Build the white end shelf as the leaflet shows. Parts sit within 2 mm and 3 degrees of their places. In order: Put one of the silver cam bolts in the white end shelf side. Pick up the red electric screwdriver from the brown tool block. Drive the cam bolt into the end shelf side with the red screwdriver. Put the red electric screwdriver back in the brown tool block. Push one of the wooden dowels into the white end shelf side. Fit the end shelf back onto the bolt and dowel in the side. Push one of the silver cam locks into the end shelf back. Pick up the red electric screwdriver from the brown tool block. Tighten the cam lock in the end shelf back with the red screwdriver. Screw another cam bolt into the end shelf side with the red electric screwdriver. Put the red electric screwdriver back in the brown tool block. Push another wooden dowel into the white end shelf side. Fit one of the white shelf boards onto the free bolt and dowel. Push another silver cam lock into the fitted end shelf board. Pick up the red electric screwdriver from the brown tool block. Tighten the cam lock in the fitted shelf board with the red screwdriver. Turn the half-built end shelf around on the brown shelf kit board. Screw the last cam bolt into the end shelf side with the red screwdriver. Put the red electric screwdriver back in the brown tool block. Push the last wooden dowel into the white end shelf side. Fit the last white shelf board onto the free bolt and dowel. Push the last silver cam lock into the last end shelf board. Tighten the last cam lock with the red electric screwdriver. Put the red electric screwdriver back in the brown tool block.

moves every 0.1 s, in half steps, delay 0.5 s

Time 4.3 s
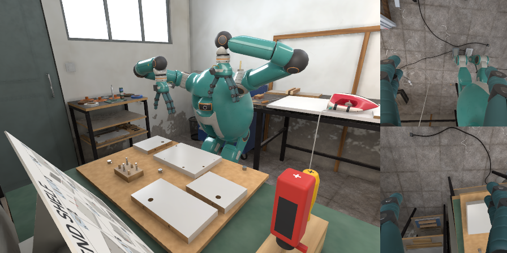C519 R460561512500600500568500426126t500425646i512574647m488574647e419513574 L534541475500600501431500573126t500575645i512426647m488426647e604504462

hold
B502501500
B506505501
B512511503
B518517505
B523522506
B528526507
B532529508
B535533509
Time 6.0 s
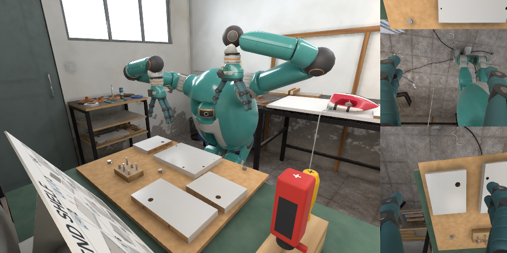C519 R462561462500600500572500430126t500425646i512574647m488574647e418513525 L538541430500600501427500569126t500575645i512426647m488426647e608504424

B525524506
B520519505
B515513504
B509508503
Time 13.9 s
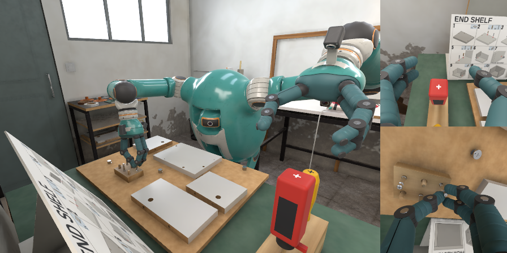C519 R451577398508597476593484466000t500494645i512509647m488505645e418529481 L540524314438550439429499571080t500549645i512452647m488452647e627516399

R570508576500514500500
R557522561500512500500
R536536540500510498500
R517530519500506498500
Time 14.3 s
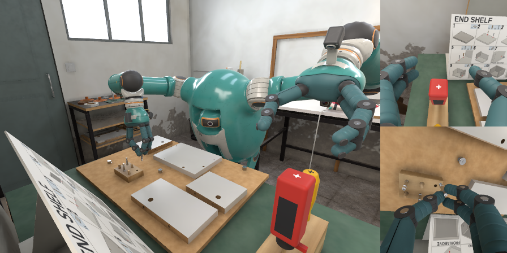C519 R460569408506597475590484459000t500494645i512509647m488505645e417523484 L540524314438550439429499571080t500549645i512452647m488452647e627516399

R506516508
hold
hold
hold
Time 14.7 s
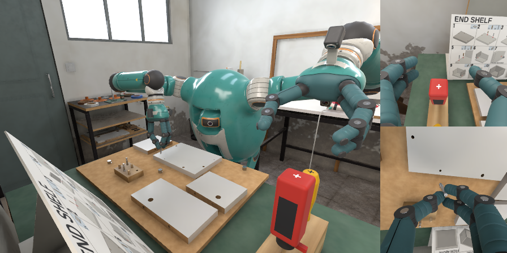C519 R471573419504596474587484453000t500494645i512509647m488505645e415523486 L540524314438550439429499571080t500549645i512452647m488452647e627516399

R498504498500500494500
R494508498499500488500
R494510500499500486500
R496508500499500486500
R498504500
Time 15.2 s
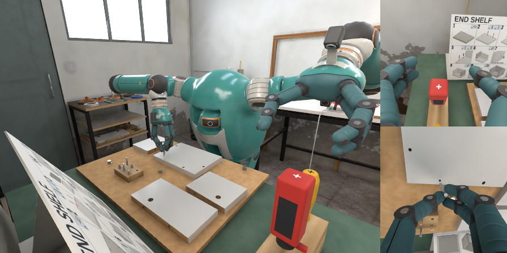C519 R471575420504597474586483452000t500494645i512509647m488505645e415524486 L540524314438550439429499571080t500549645i512452647m488452647e627516399

hold
R500504500
R500508500
R500508500
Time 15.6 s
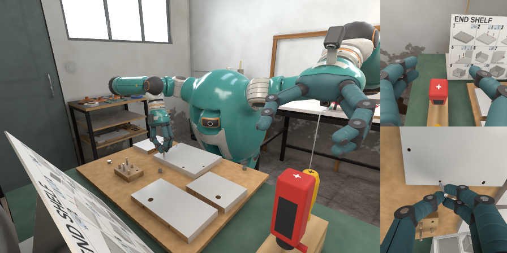C519 R471577419513596474584475452000t500494645i512509647m488505645e412528489 L539524314438550439429499571080t500549645i512452647m488452647e627516399

hold
Rt500503499i500493497
hold
hold
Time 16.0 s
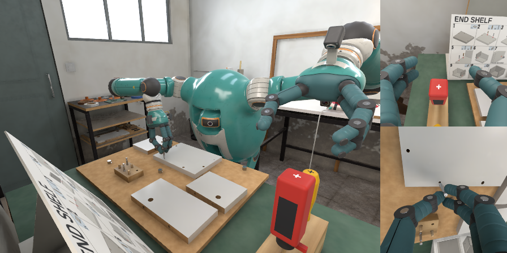C519 R470578419514595474584474452000t500494645i512509647m488505645e412528490 L540524314438550439429499571080t500549645i512452647m488452647e627516399

R500498500
R500494500
R502496500
hold
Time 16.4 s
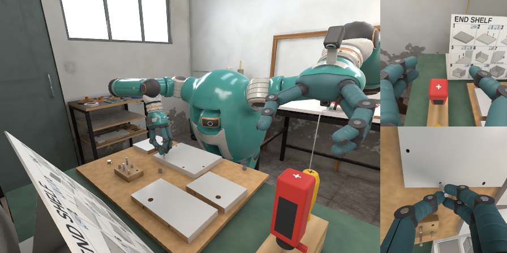C519 R470578419514595473584474452000t500494645i512509646m488505645e412529490 L540524314438550439429499571080t500549645i512452647m488452647e627516399

hold
R500502500
R500506500
R500508502
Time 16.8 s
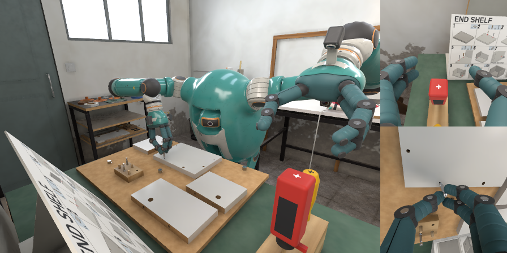C519 R470578419514595474584474452000t500493645i512509646m488505645e412528490 L540524314438550439429499571080t500549645i512452647m488452647e627516399

R500506502
hold
hold
R500500500
R500496500
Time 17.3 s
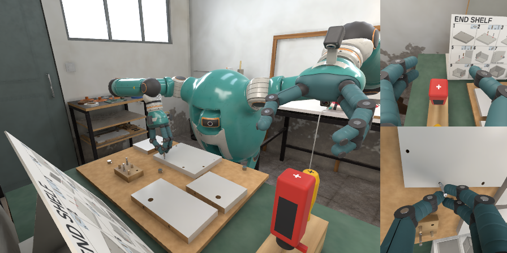C519 R471578420514595473584474452000t500493645i512509646m488505645e412529490 L540524314438550439429499571080t500549645i512452647m488452647e627516399

hold
R498498498
L500500500
hold
R500504500
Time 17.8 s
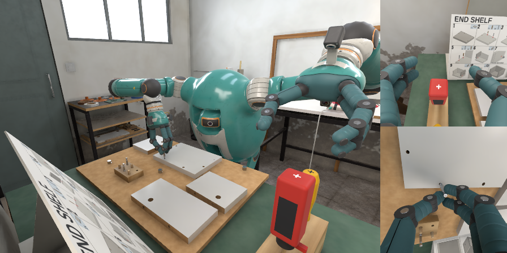C519 R471578420514595474584475452000t500493645i512509646m488505645e412529490 L540524314438550439429499571080t500549645i512452647m488452647e627516399

R500508500
hold
hold
hold
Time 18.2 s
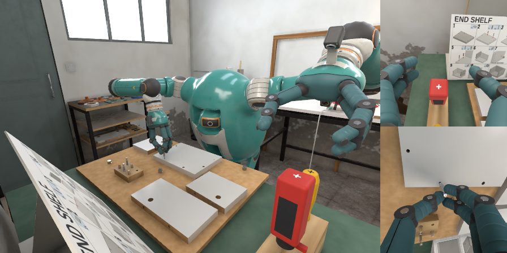C519 R470578419514595474584475452000t500493645i512509646m488505645e412528490 L540524314438550439429499571080t500549645i512452647m488452647e627516399

R500502502500516500500
R500502504500532500500
R500502504500538500500e504486496
R500502502500538500500
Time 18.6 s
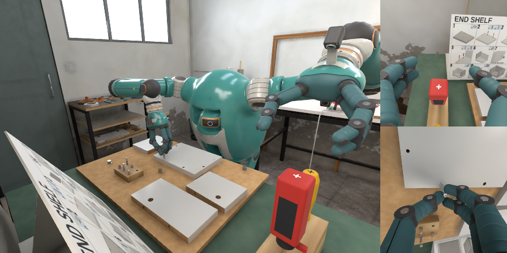C519 R470579419514595474584474452000t500493645i512509646m488505645e412529490 L540524314438550439429499571080t500549645i512452647m488452647e627516399

R500502502500538500500
R502502504500536500500
R500502502500536500500
R500502502502538500500
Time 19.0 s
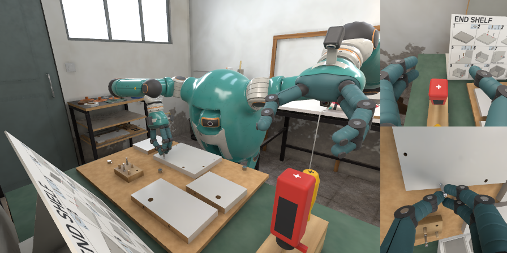C519 R470579420509595471574474437000t500493645i512509646m488505645e412528489 L540524314438550439429499571080t500549645i512452647m488452647e627516399

R500502502502538500500
R502502502500534500500
R500502502500522500500
hold
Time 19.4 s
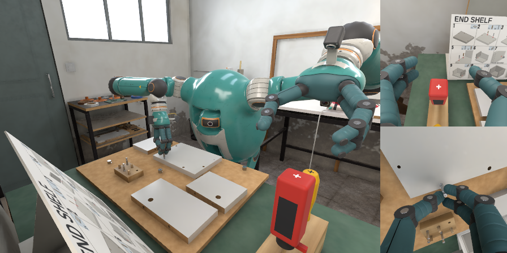C519 R470579420501595470554474420000t500493645i512508646m488505645e414526487 L540524314438550439429499571080t500549645i512452647m488452647e627516399

hold
Rt500503499i500495498
Rt500501500i500498500
Rt500499500i500501500m500501500
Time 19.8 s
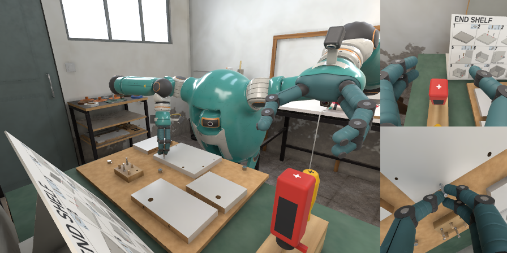C519 R470579421494595471533474409000t500494645i512509646m488505645e416525485 L540524314438550439429499571080t500549645i512452647m488452647e627516399

Rt500498500i500502500m500503500
Rt500496500i500503500m500504500
Rt500495500i500504500m500505500
Rt500492500i500507500m500508501
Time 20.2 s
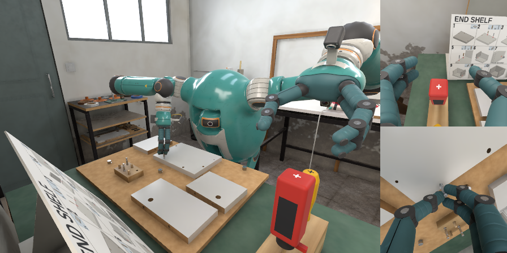C519 R470579421494595471533474409000t500494645i512509646m488505645e416525485 L540524314438550439429499571080t500549645i512452647m488452647e627516399

hold
Ri500502500m500505501
Rt500498500
hold
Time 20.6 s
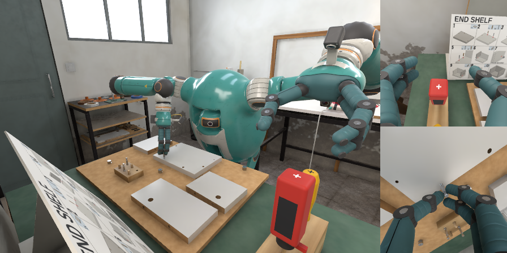C519 R470579421494596471533474409003t500490645i512513647m488508645e416525485 L540524314438550439429499571080t500549645i512452647m488452647e627516399

Ri500499500m500501500
hold
hold
R502488500 L500524500
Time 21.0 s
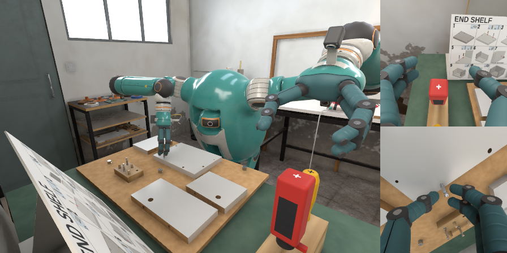C519 R470579421494596471533474409015t500483645i512516647m488515646e416525485 L540524314438550439429499571080t500549645i512452647m488452647e627516399

R502478500 L500546500
R502474500 L500554500
R500476500 L500548500
R500484500 L500530500
hold
R500500500
hold
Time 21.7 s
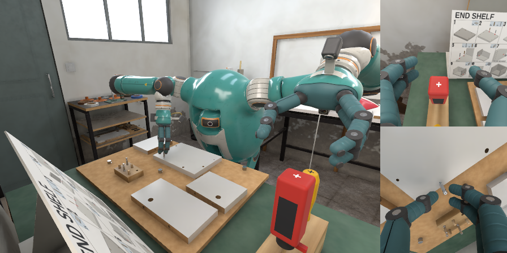C519 R471576421494595471533474409015t500483645i512516647m488516646e416523485 L540531314438550439429499571080t500549645i512452647m488452647e628517400

L502502500t500495500i500504500m500504500
L506520498t500488500i500512500m500512500
L510540497500500498500t500491500i500506500m500506500
L510550497t500501500i500502500m500502500
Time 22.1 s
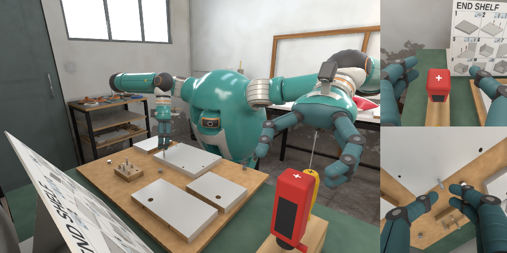C519 R471574421494595471533474409015t500483645i512516647m488516646e416522485 L540535314438550439429499571080t500549645i512452647m488452647e629517400

L506550498500498498500t500497500i500504500m500504500
L502548500t500487498i500510499m500510499
L498540500t500497500i500503500m500503500
L500524500t500492499i500507499m500507499
L500510500t500504501i500498500m500498500
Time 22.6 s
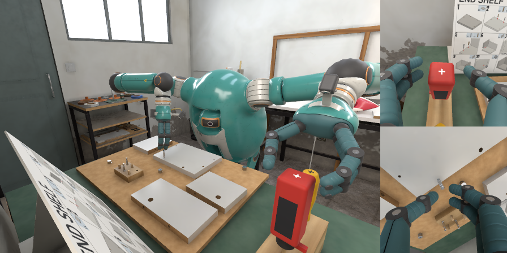C519 R471574421494596471533474409015t500483645i512516647m488516646e416522485 L542543314439550439429500570065t500542645i512459647m488459647e630517401

hold
hold
Lt500490500i500509500m500509500
Lt500488500i500512500m500512500
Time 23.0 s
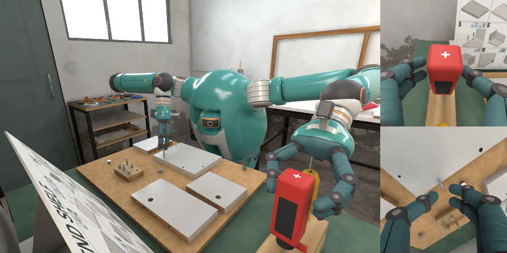C519 R471574421494596471533474409015t500483645i512516647m488516646e416522485 L542550314440551438429500570052t500534645i512466646m488466646e630517402

Lt500488500i500512500m500512500
Lt500497499i500501500m500501500
Lt500485495i500509497m500509497
Lt500474489i500518494m500518494
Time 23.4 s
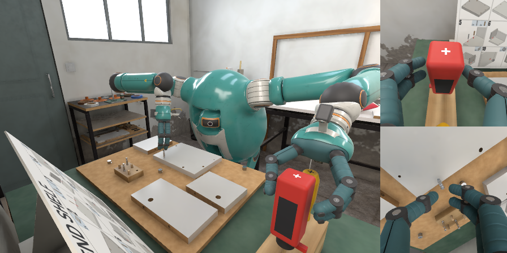C519 R471574421494596471533474409015t500483645i512516647m488516646e416522485 L542550314440551438429500570052t500535646i512466646m488466646e630517402

Lt500470487i500523492m500523492
Lt500468486i500526491m500526491
hold
hold
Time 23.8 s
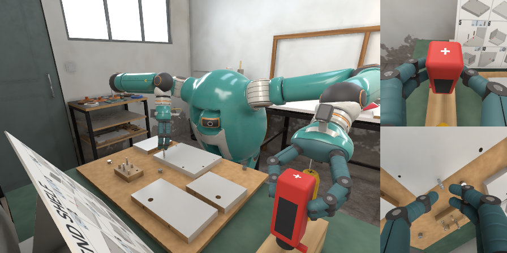C519 R471574421494596471533474409015t500483645i512516647m488516646e416522485 L542550314440551438429500570038t500527646i512472647m488472647e630517402

R496498496500488502500t500499500m500501500 L500478500
R491496488500472504500e494496508 L500454500
R481494479498458504500e493498512 L500432500
R472490469498450504500 L502428502500502500500
R466490462500444504500 L498428506500506500500e496502494
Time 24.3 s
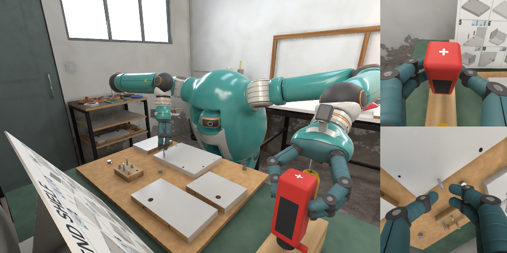C519 R471574421494596471533474409015t500483645i512516647m488516646e416522485 L542551313440551438429500570036t500526645i512473646m488473646e630517402

R464490456500442506500 L493434512500512500500e494502492
R463490454500442506500 L476448537500524500500e498504496
R463492454498442506500 L459464564500536500500
R461494454498442506500 L450474581500540500500
